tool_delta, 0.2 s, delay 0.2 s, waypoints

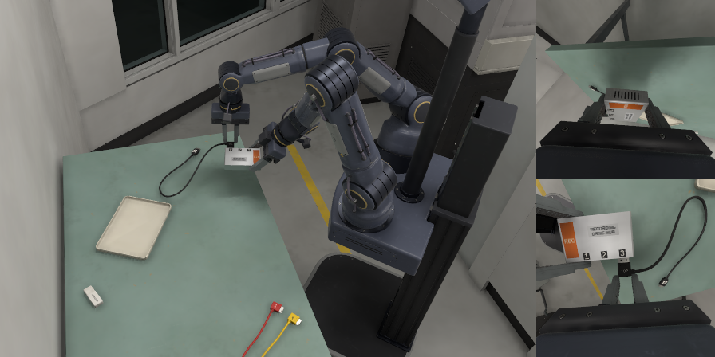R -64 971 1183, 0 100 1, -100 0 -4, 21. L 10 987 1113, -60 79 13, 4 19 -98, 65. Camera 1109, 4 69 72, 100 -5 0

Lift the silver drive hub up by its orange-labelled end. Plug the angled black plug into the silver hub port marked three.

R501499500500500499480 L500498499500500500490
